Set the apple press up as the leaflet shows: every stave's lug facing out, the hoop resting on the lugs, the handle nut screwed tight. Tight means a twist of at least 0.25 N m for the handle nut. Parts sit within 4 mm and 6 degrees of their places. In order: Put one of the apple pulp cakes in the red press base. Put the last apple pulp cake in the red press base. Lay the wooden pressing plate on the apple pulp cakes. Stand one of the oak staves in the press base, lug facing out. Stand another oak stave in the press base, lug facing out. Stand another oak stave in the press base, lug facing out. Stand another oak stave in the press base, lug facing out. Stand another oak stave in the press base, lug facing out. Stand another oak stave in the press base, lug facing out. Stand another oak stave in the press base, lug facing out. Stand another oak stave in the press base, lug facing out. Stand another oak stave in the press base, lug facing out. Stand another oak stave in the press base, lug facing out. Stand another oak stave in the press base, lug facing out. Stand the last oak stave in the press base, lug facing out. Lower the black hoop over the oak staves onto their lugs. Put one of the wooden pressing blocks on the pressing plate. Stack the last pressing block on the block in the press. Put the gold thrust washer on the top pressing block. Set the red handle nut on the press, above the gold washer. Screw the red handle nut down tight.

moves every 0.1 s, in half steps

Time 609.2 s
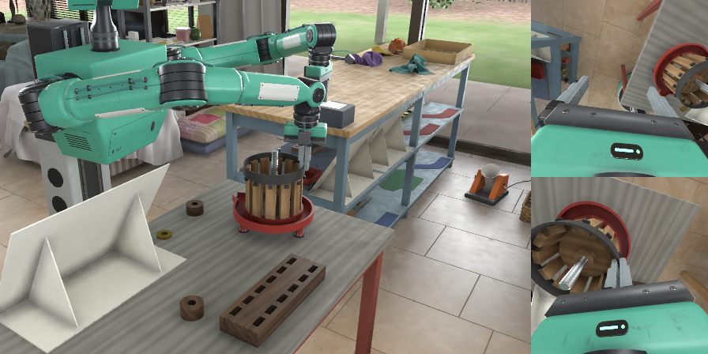C524 R529645586500600500598500482003e454573531 L543621653500600500456500410110e502591733

R497490501
R497494503
R497498503
R496502500
R496502498
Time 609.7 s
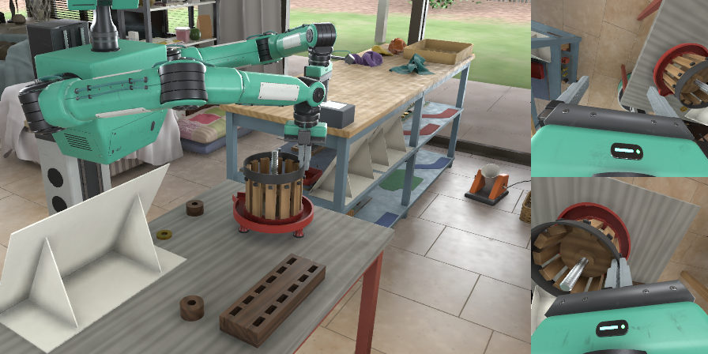C524 R529646587500600500598500482003e455573531 L543621653500600500456500410110e502591733

R496500498
hold
R496498500
hold
hold
hold
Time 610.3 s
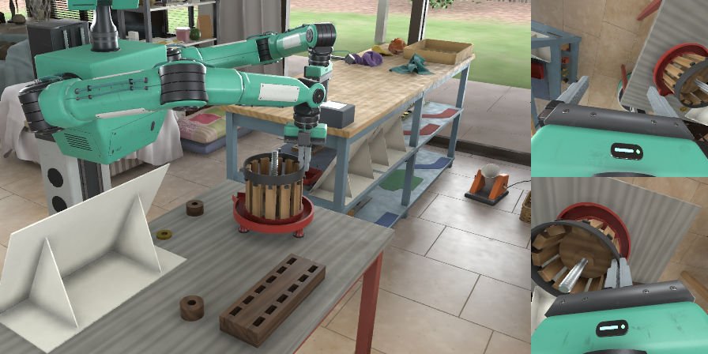C524 R529646587500600500598500482003e455574531 L543621653500600500456500410110e502591733

R496498498500500500540
R496498498500500500540
R496498498500500500540
R496498498500500500540
R496498500500500500532
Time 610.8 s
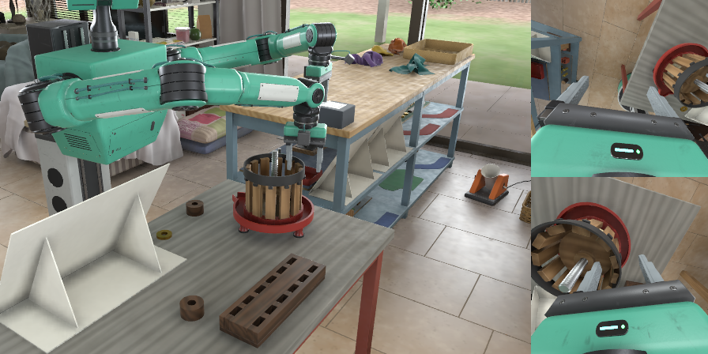C524 R529646586501600500598499482070e455574531 L543621653500600500456500410110e502591733

hold
hold
R498498499
R498484499
R498460499
R491430500
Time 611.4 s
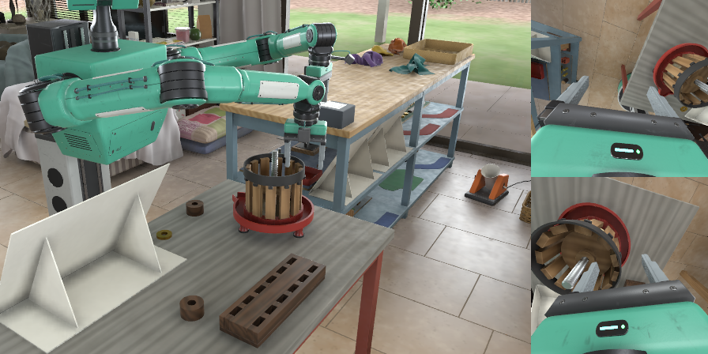C524 R529643587501600500598499482080e454572531 L543621653500600500456500410110e502591733

R481408503
R461404509
R434420517e472444484
R412448523e467450475
R397476527501502503500e467462470
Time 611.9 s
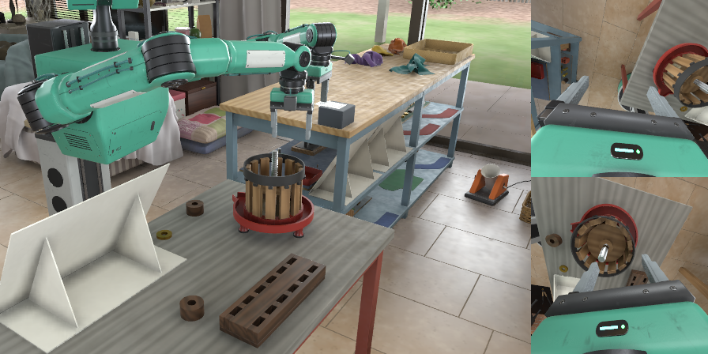C524 R516623590501600500598499483080e447558527 L543621653500600500456500410110e502591733

R391504529e472476470
R393520530e478482475
R394534528
R397542527
R401550527
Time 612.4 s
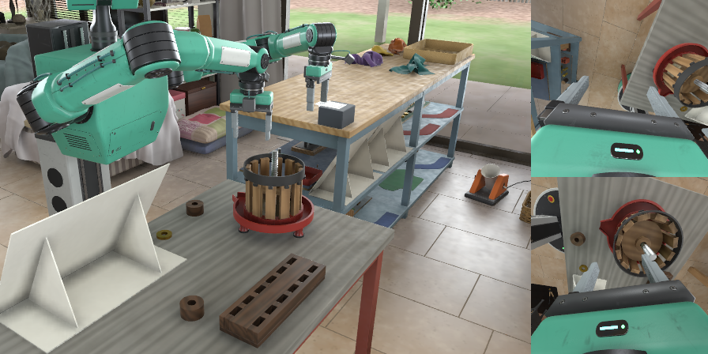C524 R489628597501600500598499482080e441553520 L543621653500600500456500410110e502591733

R404554526
R406560525e504502506
R409564524
R413568523
R417572520
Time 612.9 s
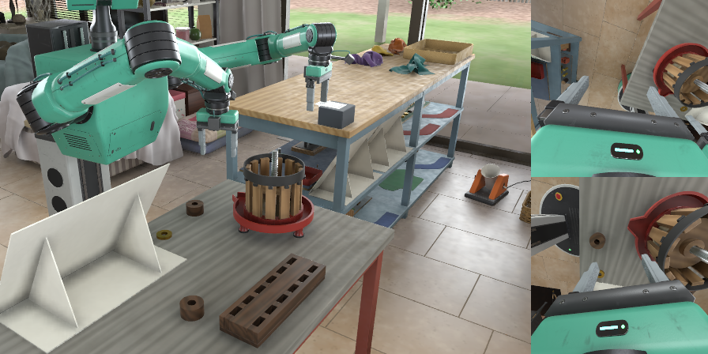C524 R466645604500600500598500482080e442553522 L543621653500600500457500410110e502591733

R421578520
R428584519
R443584516
R460582511e532538536
R476562505
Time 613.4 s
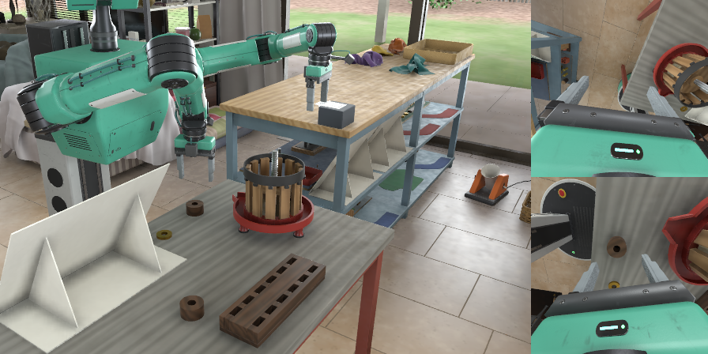C524 R451665608500600500598500482080e450561531 L543621653500600500456500410110e502591732

R487534501
R494514499
hold
R496502498
hold
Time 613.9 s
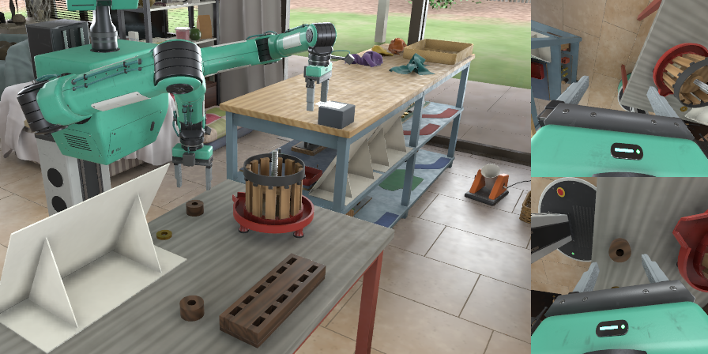C524 R448672609500600500598500482080e452564533 L543621653500600500456500410110e503591732

hold
hold
hold
R497498501
R499498502
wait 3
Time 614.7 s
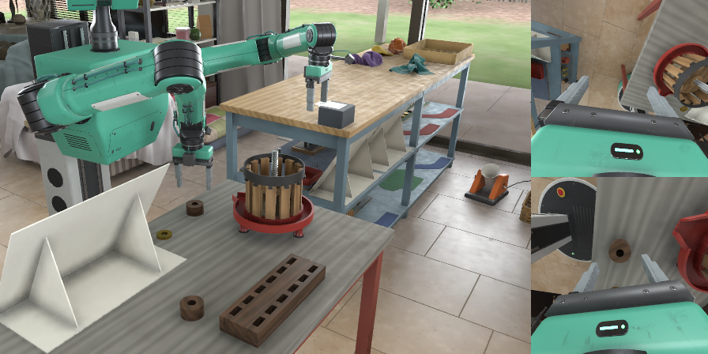C524 R449672609500600500598500482080e452564533 L543621653500600500456500410110e502591732

R496520498
R497544497
R499562497
R499566497
R498556499e516538518
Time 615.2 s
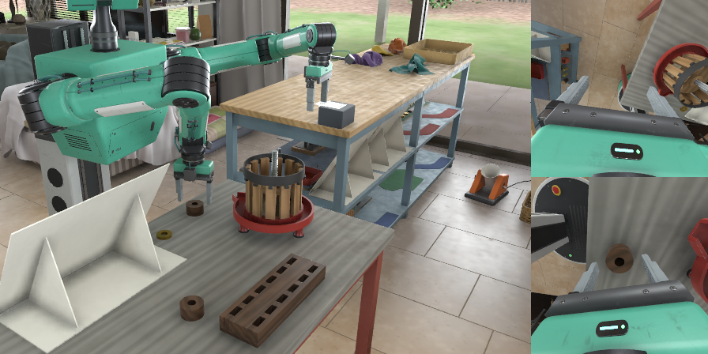C524 R449684609500600500598500482080e456573535 L543621653500600500457500410110e502591732

R498538499
R498520499
R496508498
R498502499
hold
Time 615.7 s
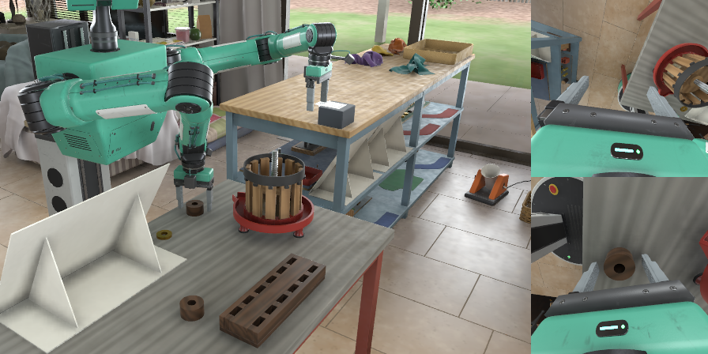C524 R449690608500600500598500481080e457576537 L543621653500600500456500410110e502591732

hold
hold
R496498500500500500460
R496498498500500500460
R498498499500500500460
R498498499500500500460
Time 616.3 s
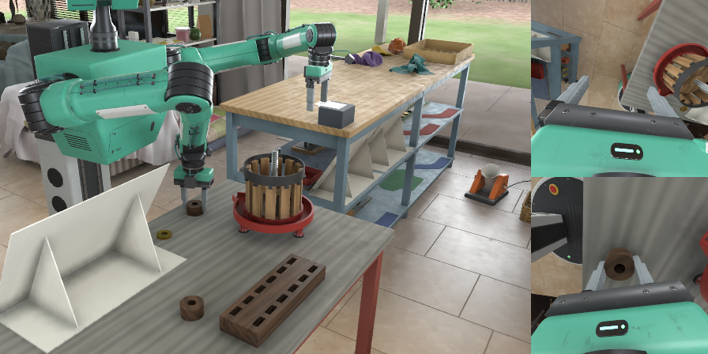C524 R449690609500600500598500481049e457576537 L543621653500600500456500410110e502591732

R498500499500500500490
R498500499500500500490
R498482499500500500490
R498452499
R500422500
R505402498
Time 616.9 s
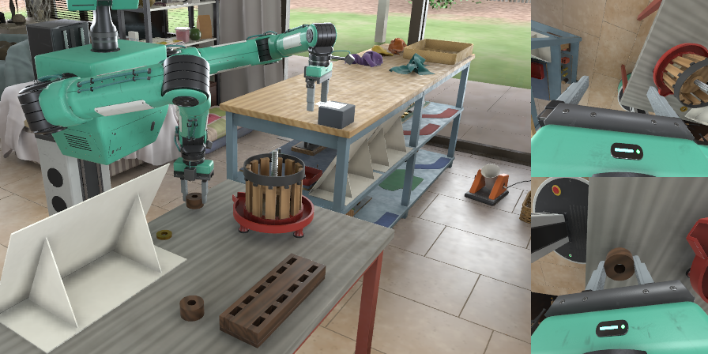C524 R449683608500600500598500482049e455570535 L543621653500600500456500410110e503591732

R516394494e463432469
R532396488
R547404483
R556410481
R564414478
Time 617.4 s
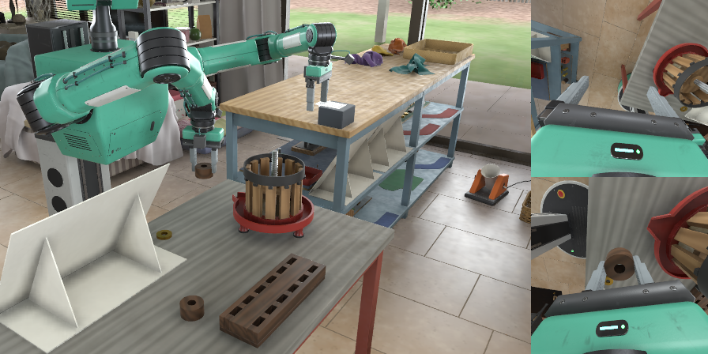C524 R459655605500600500598500482049e445556525 L543621653500600500457500410110e502591732

R567420477
R571422477
R574426476e484486487
R577430473e490490493
R580434472e496494498
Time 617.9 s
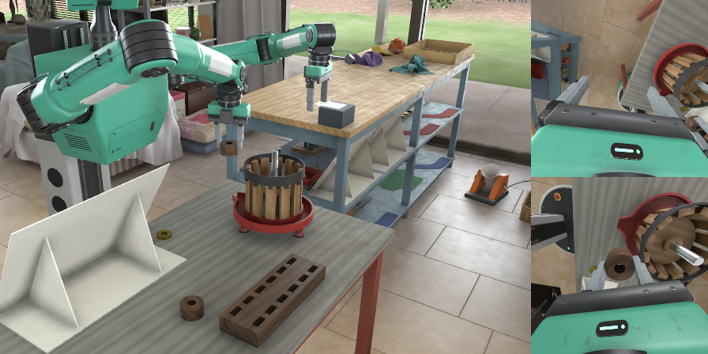C524 R478635599499600500598501482049e440552519 L543621653500600500456500410110e502591733

R584438471
R587442470
R590454469
R594466469
R577496475
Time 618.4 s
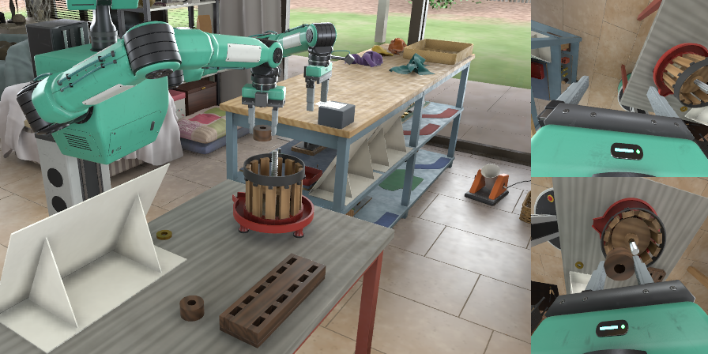C524 R502622592499600500598501482049e442554521 L543621653500600500456500410110e502591733

R541530485
R513542495e513520506
R501530498
R499514497
R496506498
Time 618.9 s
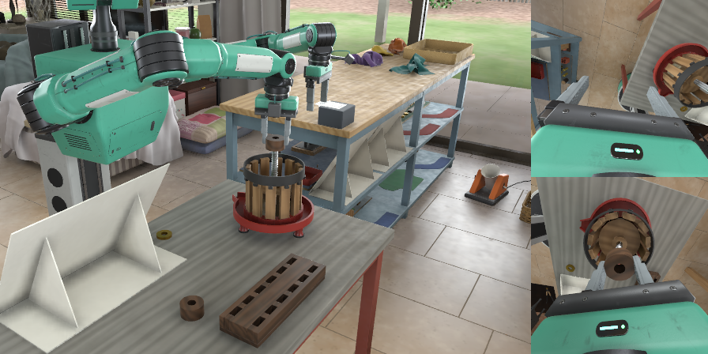C524 R508629590499600500598501482049e445558523 L543621653500600500456500410110e502591733

R496502498
hold
hold
hold
R497502501
R497508503499500497500
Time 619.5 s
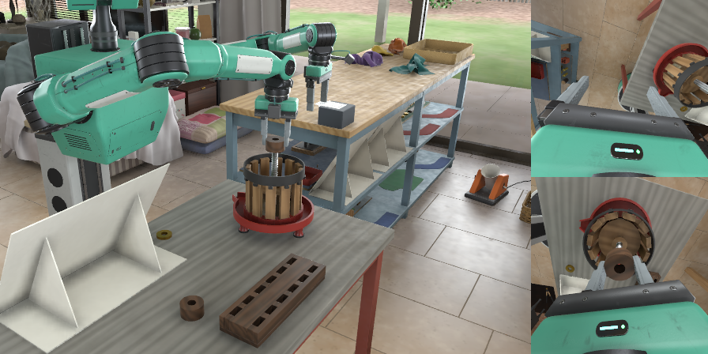C524 R508630590500600500598500482049e445558523 L543621653500600500457500410110e502591733

R497514503
R496516500
R496522500
R496532498
R498548499
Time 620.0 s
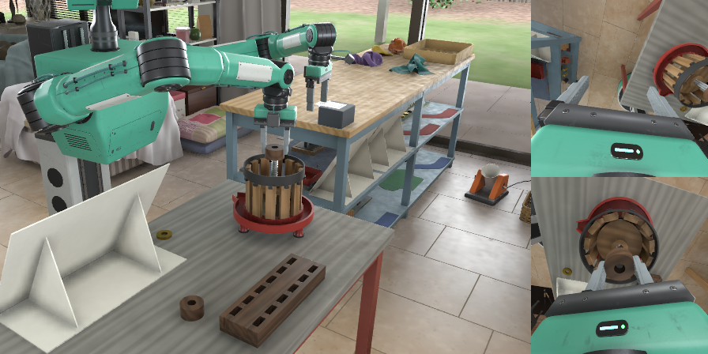C524 R508636590500600499598499482049e446561523 L543621653500600500456500410110e502591733

R498560499
R496564500
R496558500
R496544498
R496528498
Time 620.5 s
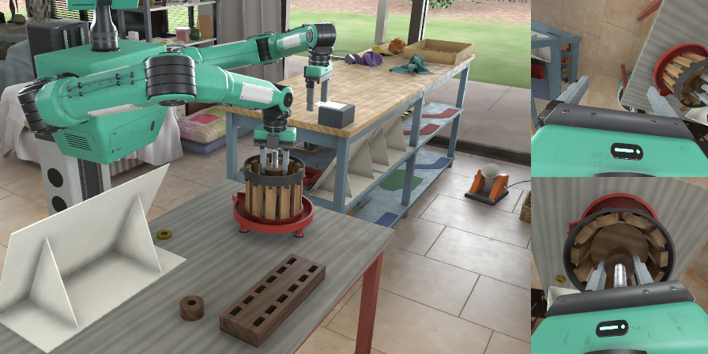C524 R508651590500600500598500482049e449568523 L543621653500600500456500410110e502591733

hold
R497502501
hold
hold
R498502499500500500531
hold
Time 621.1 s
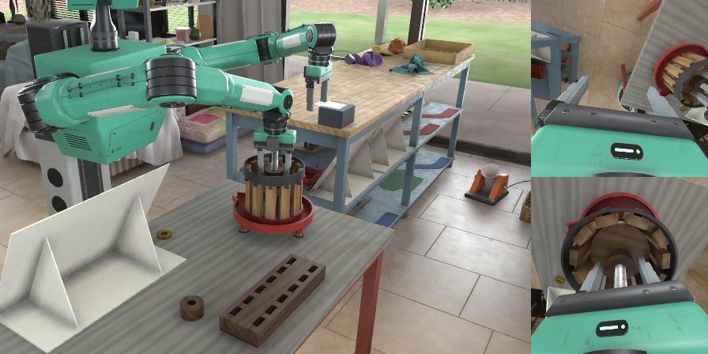C524 R508652590500600500598500482074e450569523 L543621653500600500457500410110e502591733

hold
R496496498
R496482498e498490504
R498458499e494478504
R492438488e484470491
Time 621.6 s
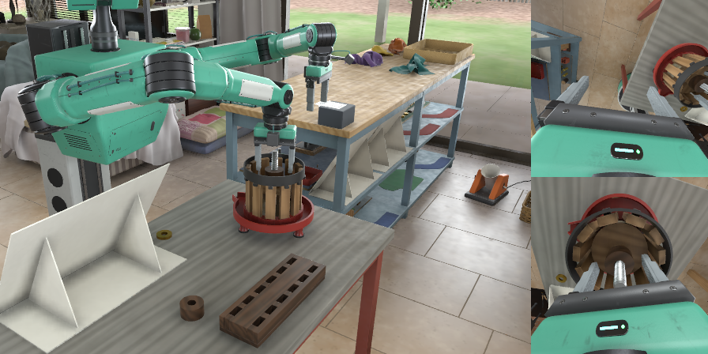C524 R508647590500600499598500482080e449567523 L543621653500600500456500410110e502591733

R481424468e471464472
R469434441e458468451
R458456416e447478431
R453484403e442492422
R450500400e440502423
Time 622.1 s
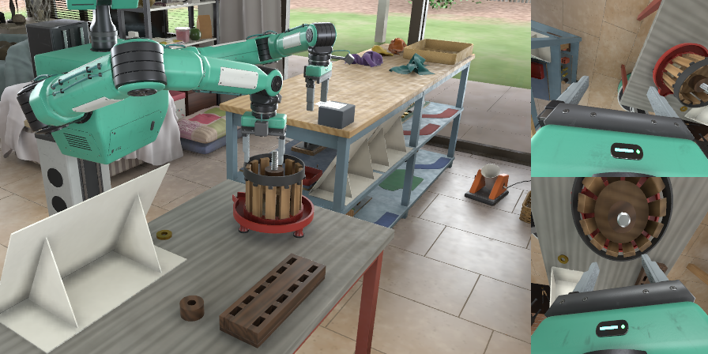C524 R499636571501600500598499482080e437559509 L543621653500600500456500410110e502591733

R449510401e438508427
R451514402e437514429
R452518400e436516433
R451522402e432520435
R451526402e432522442
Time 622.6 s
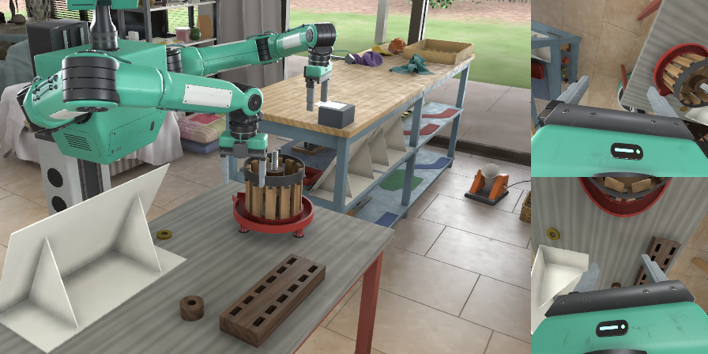C524 R487641545501600500598499482080e418562489 L543621653500600500456500410110e502591733

R452530405e432524446
R452532405e430526450
R452534405e430528454
R453536408e433532460
R454538406e431530463
